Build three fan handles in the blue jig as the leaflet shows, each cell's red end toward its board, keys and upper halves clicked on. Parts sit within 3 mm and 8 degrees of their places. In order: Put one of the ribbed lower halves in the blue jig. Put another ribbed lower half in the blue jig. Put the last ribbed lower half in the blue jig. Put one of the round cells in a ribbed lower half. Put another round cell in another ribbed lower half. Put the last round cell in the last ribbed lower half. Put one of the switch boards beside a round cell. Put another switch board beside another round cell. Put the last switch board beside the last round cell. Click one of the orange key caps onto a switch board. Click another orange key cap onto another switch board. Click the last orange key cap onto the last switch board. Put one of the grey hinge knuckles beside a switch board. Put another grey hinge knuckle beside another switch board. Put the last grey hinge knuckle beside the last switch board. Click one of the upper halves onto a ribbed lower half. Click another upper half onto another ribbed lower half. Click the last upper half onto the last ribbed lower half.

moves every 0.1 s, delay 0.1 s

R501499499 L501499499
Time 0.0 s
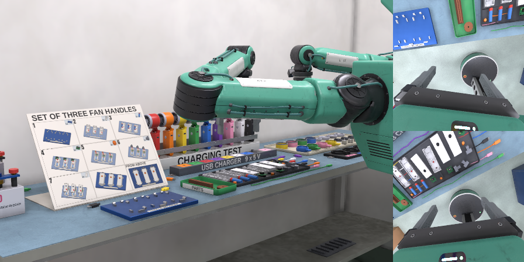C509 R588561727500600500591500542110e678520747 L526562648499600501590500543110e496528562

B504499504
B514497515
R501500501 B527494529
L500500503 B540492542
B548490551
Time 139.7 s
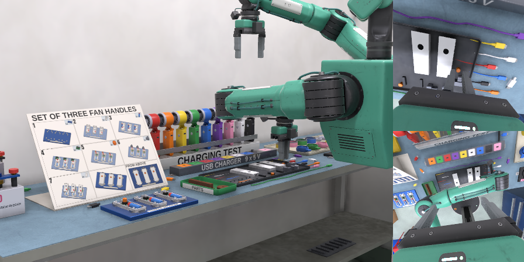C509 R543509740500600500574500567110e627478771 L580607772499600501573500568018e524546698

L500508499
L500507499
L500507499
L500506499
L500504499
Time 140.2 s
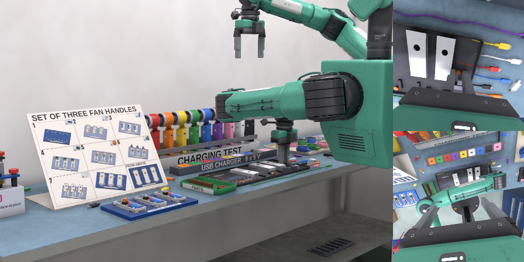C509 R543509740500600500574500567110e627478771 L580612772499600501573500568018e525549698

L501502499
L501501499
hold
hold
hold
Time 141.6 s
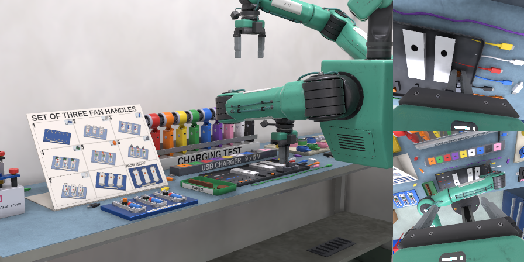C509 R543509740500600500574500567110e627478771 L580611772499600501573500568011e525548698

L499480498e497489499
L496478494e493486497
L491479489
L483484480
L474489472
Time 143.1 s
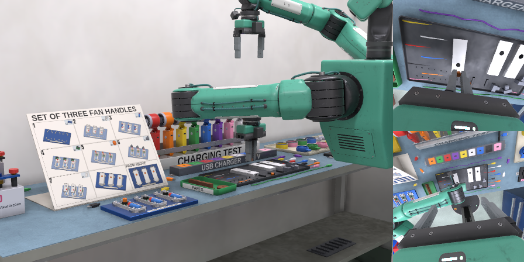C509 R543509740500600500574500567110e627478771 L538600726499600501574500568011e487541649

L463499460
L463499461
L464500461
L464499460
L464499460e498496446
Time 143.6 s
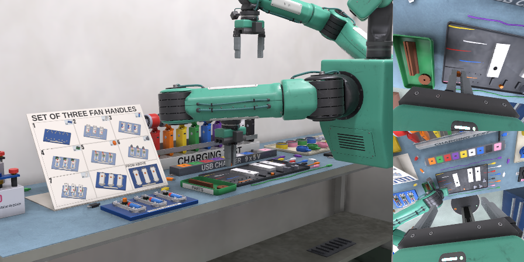C509 R543509740500600500574500567110e627478771 L520600707499600501574500568011e482540619

L463499461e501493448
L464499461
L464499461499499500500
L464499461
L463499461
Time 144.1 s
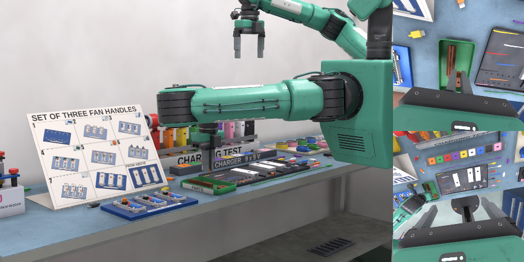C509 R543509740500600500574500567110e627478771 L500600685499600500573500568011e485538591

L463499460
L464499460
L464499461
L463499461
L463499461
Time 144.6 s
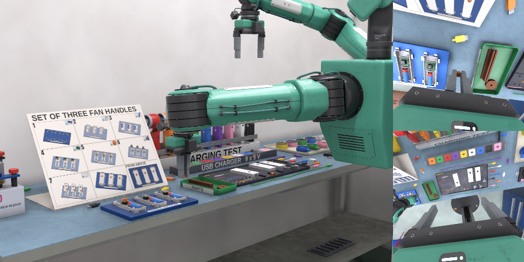C509 R543509740500600500574500567110e627479771 L481600664499600500573500568011e494537570

L464499462
L467501464
L470503467
L475506473500500501500
L481508479
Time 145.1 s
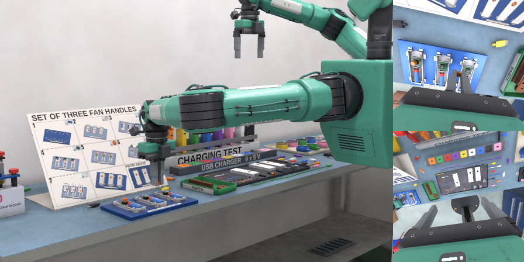C509 R543509740500600500574500567110e627479771 L461602643499600500573500568011e501536559

L488508486
L494506492
L498504496
hold
hold
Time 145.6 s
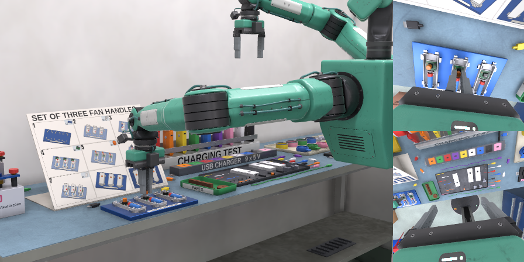C509 R543509740500600500574500567110e627479771 L457606638499600500573501568011e502536558

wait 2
L501499501
L502499502
hold
L502498500
hold
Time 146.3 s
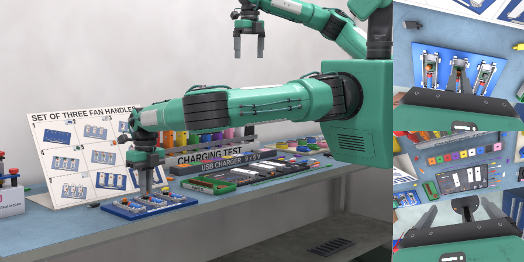C509 R543509740500600500574500567110e627479771 L458606639499600500573501568011e502536558

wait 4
L501501500
L501502500
L501503500
L501502500
L501503500
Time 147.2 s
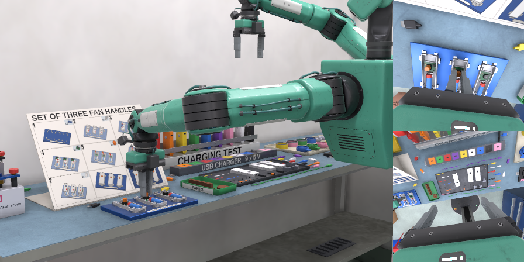C509 R543509740500600500574500567110e627479771 L458607639499600500573501568011e501536558

L501504500
L501504500
L501504500
L501505500
hold
L501503500
L501502500
L501500500
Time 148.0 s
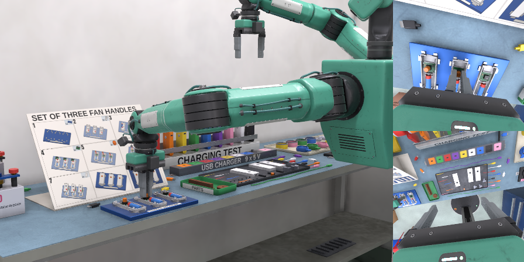C509 R543509740500600500574500567110e627479771 L458608639499600500573501568011e501536558

L501499500
hold
hold
L502499500500500500510
L502499500500500500508
hold
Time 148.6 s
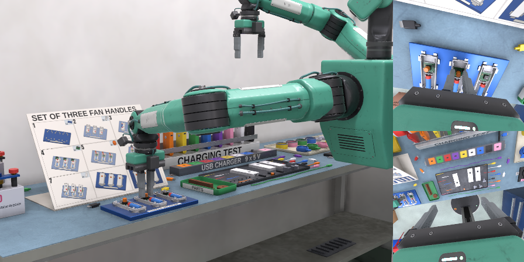C509 R543509740500600500574500567110e627479771 L458608639499600500573501568019e501536558

hold
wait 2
L501495500
L501492500
L501488500
L503486501500501500500
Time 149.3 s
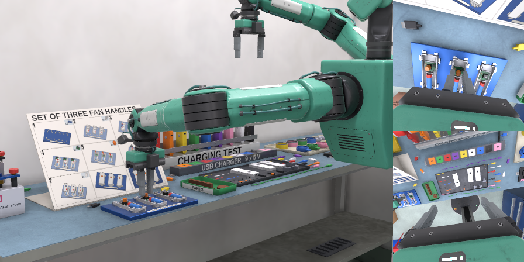C509 R543509740500600500574500567110e627479771 L458604639499600500573501568019e502536558

L507486504500503500500
L512489508500505500497
L521493517500509500500
L530496524500513500500e491499511
L538499530500516500500e489499516
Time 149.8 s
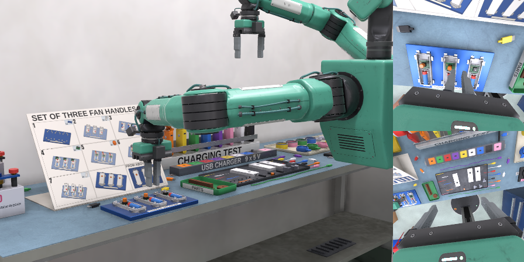C509 R543509740500600500574500567110e627478771 L467601647499600500583501556016e500535560

L542499534500518500500e486500520
L544499535500519500500e485501524
L544498535500519500500
L545498535500519499500
L545499535500519499500
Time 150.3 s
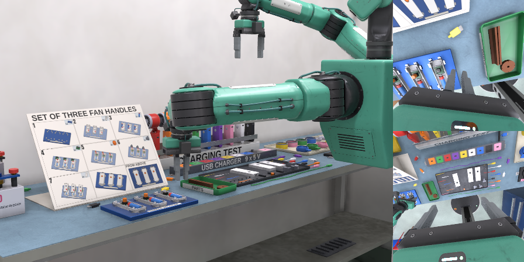C509 R543509740500600500574500567110e627478771 L490601667499600500597501524016e492536573

L545499536501519500500
L545499536501519500500
L544499536500519500500e485503547
L544499535500519500500e487500550
L544499535500520500500
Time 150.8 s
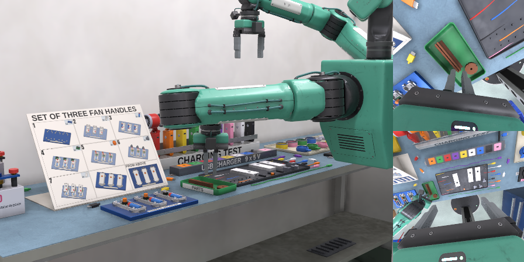C509 R543509740500600500574500567110e627479771 L511601685499600500600501492016e484538596

L544498535500520500500
L544499536500519500500
L544499536500519499500
L545499536500519499500e503502559
L545499535501519500500
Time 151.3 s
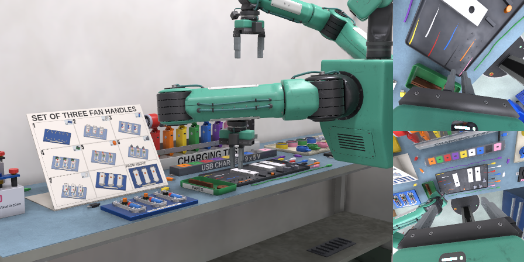C509 R543509740500600500574500567110e627478771 L533601704500600500590500457016e483540627

L544499535501519500500
L543500535500518500500
L541502533500516500500
L538505530501513500500e519504547
L531509524501510500500e517504537
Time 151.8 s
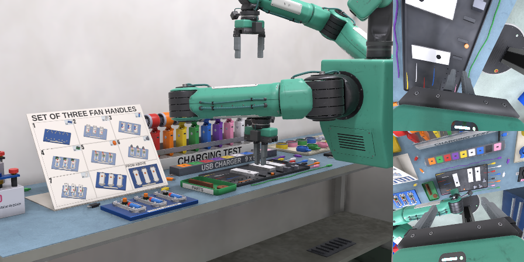C509 R543509740500600500574500567110e627478771 L555602723499600501573501432016e490541657

L524511518501507500500
L516510512500504500500
L509507507
L504505503
hold
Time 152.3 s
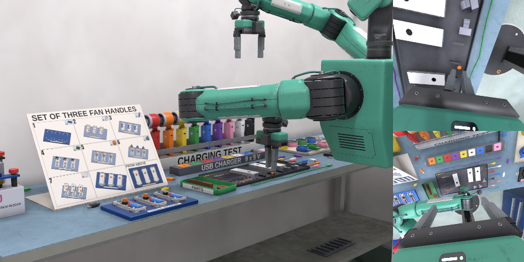C509 R543509740500600500574500567110e627478771 L562607729499600500568501427016e495544666

L501500499
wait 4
L500500499
hold
hold
hold
L501499499
hold
hold
hold
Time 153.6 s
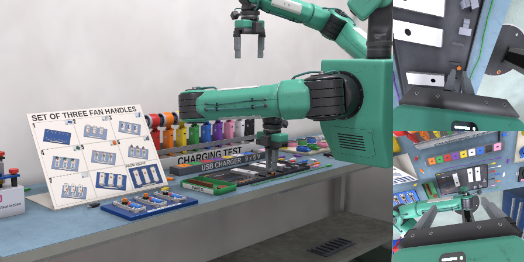C509 R543509740500600500574500567110e627478771 L562607729499600501568501427016e495544666

L500499499500500500484
hold
hold
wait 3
L503499501
L504499503
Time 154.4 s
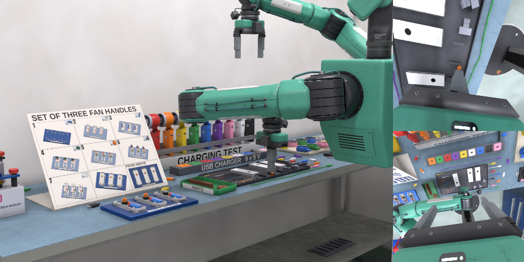C509 R543509740500600500574500567110e627478771 L562607729499600501568501427000e495544666

L504500503
L503500501
L502503500
L501506499
L501508499
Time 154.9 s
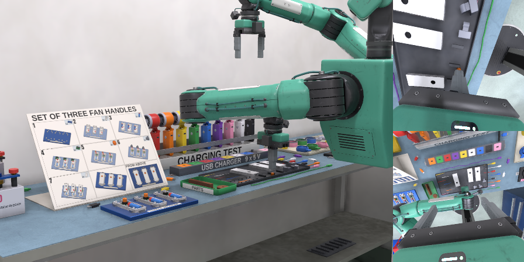C509 R543509740500600500574500567110e627478771 L563608730499600501568501427000e496545667

L501507500
L501505500
L501503500
hold
hold
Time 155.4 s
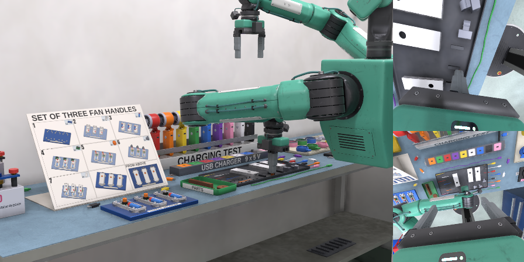C509 R543509740500600500574500567110e627478771 L563611730499600501568501427000e496547667

L499501500
L498500500
L496500500
L495500500
L495500499
L497500499
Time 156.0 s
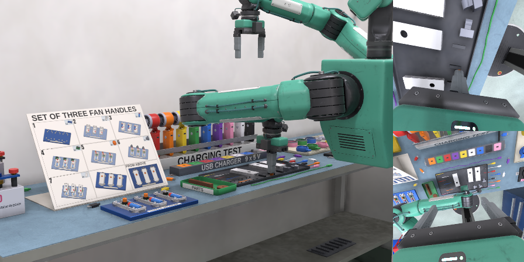C509 R543509740500600500574500567110e627478771 L562611730500600501568501427000e496547666

L499499499
L500497500
L500494500
L500491500
L501491499
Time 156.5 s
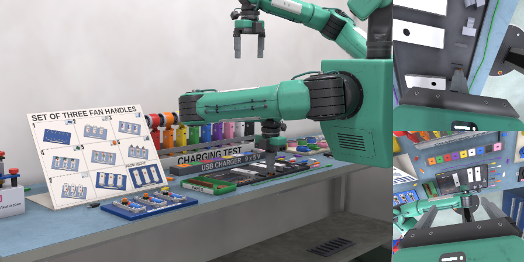C509 R543509740500600500574500567110e627478771 L561610730499600501568501427000e495546666

L501493499
L501496499
hold
hold
L501498500500497500517
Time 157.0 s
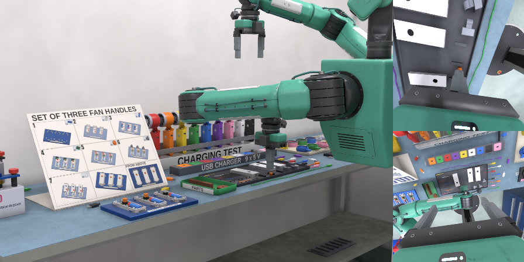C509 R543509740500600500574500567110e627478771 L561607730499600501568501427000e495545666

L501498499500494500500
L500498499500489500500
L500498499501485500500
L501499499501485500500
L501500498500489500500
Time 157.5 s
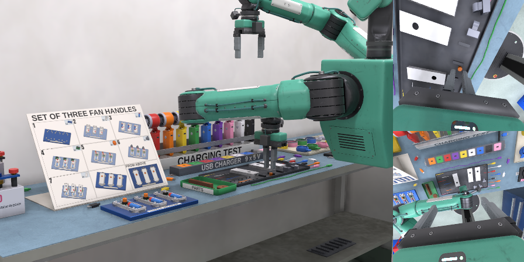C509 R543509740500600500574500567110e627478771 L561607730499600501582501442017e495546665

L501500499500494500500
L501500499
hold
hold
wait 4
L501499500500502500500e501497502
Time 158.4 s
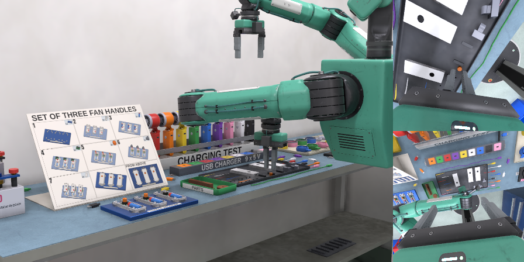C509 R543509740500600500574500567110e627478771 L561607729500600501585501447017e495546665

L501498500500506500500
L501498499500512500500
L501498499500516500500
L501499499500514501500
L502500499499511501500
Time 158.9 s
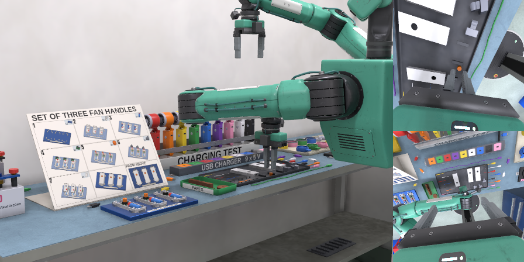C509 R543509740500600500574500567110e627478771 L561607730499600501572501431017e495544665

L502501499499506500500
L501500500500502500500
hold
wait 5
L501503499
L501507499
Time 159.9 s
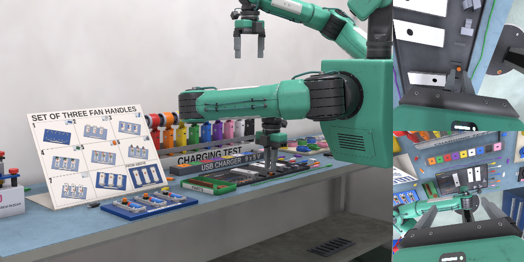C509 R543509740500600500574500567110e627478771 L561607730499600501568501427017e495545666

L501508500
L500508500
L500507500
L501506499
L501504499
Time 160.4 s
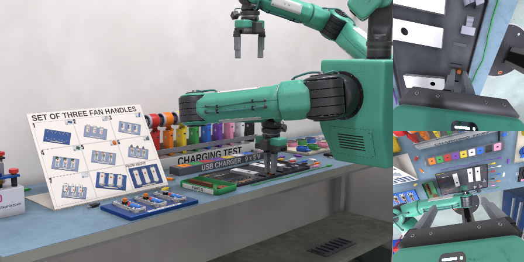C509 R543509740500600500574500567110e627478771 L561612730499600501568501427017e495547666

L501502499
hold
L501500500
hold
hold
L501499499500500500483
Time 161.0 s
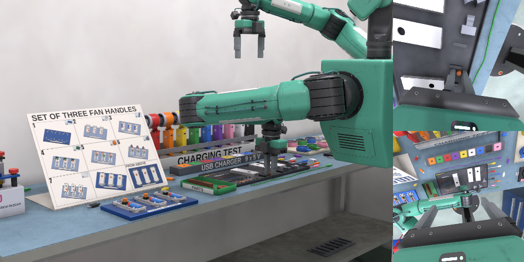C509 R543509740500600500574500567110e627478771 L561613730499600501568501427017e496548666

hold
hold
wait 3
L500495500
L500491500
L501484499
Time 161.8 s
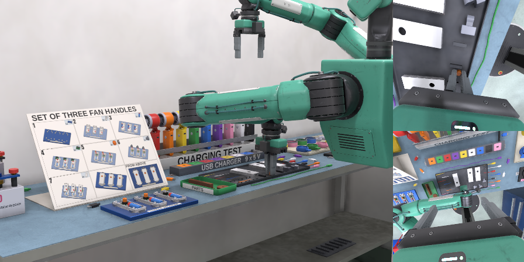C509 R543509740500600500574500567110e627478771 L561611730499600501568501427011e495547666

L500480498
L496478496500498500500e495485495
L491479491500495500500
L482483484500490500500
L473489476500486500500
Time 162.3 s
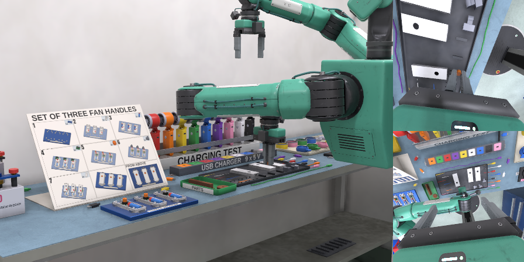C509 R543509740500600500574500567110e627478771 L557601726499600501574501432011e492541660

L466495470500482500500
L462498467500480500500
L461499466500479500500
L461499466499479500500
L461500466499479500500e490495445
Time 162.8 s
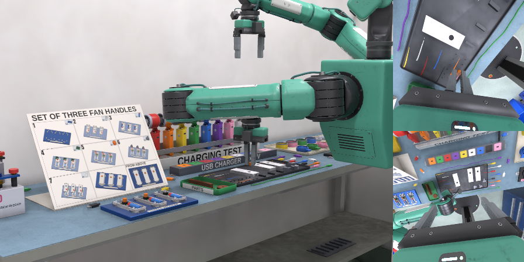C509 R543509740500600500574500567110e627478771 L535600707500600501594501467011e483540633

L461500465499479500500
L460499466500479501500
L461499466500479501500
L461499466500479500500
L461499466499479500500
